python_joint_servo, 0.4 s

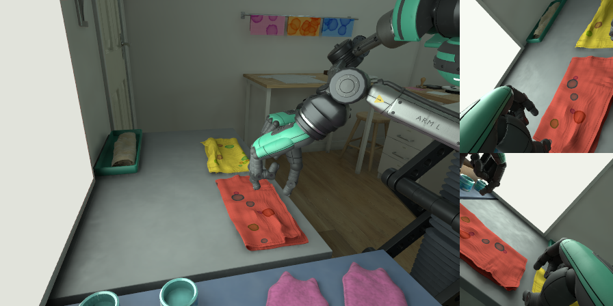R joints 16 67 -48 128 -16 -48 80, 461 -201 801, 42 4 -91, 90 10 42, 22, tips 15 21 125, 15 73 125, 6 43 75, -10 40 66, -21 39 60. L joints 44 21 -44 97 33 -73 12, 543 20 829, -1 1 -100, -83 55 1, 26, tips 15 -18 125, 15 -75 125, 7 -44 74, -10 -40 66, -21 -39 59. Torso joints 237. Base. Camera 731 447 1089, -22 -89 -39, -97 23 2
right.servo_j([0.277, 1.164, -0.834, 2.238, -0.271, -0.838, 1.400])
right.gripper.move(0.022)
right.move_thumb(0.015, 0.021, 0.125)
right.move_index(0.015, 0.073, 0.125)
right.move_middle(0.006, 0.043, 0.075)
right.move_ring(-0.010, 0.040, 0.066)
right.move_little(-0.021, 0.039, 0.060)
left.servo_j([0.766, 0.361, -0.763, 1.689, 0.568, -1.272, 0.215])
left.gripper.move(0.026)
left.move_thumb(0.015, -0.018, 0.125)
left.move_index(0.015, -0.075, 0.125)
left.move_middle(0.007, -0.044, 0.074)
left.move_ring(-0.010, -0.040, 0.066)
left.move_little(-0.021, -0.039, 0.059)
torso.move(0.237)
base.move(0.000, 0.000, 0.000)

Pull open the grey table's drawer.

right.servo_j([0.166, 1.179, -0.819, 2.246, -0.491, -0.815, 1.542])
right.gripper.move(0.014)
right.move_thumb(0.015, 0.024, 0.125)
right.move_index(0.015, 0.069, 0.125)
right.move_middle(0.006, 0.043, 0.074)
right.move_ring(-0.010, 0.041, 0.066)
right.move_little(-0.020, 0.039, 0.060)
left.servo_j([0.765, 0.361, -0.763, 1.690, 0.567, -1.273, 0.217])
left.gripper.move(0.027)
left.move_thumb(0.014, -0.019, 0.125)
left.move_index(0.015, -0.076, 0.126)
left.move_middle(0.006, -0.044, 0.075)
left.move_ring(-0.010, -0.040, 0.065)
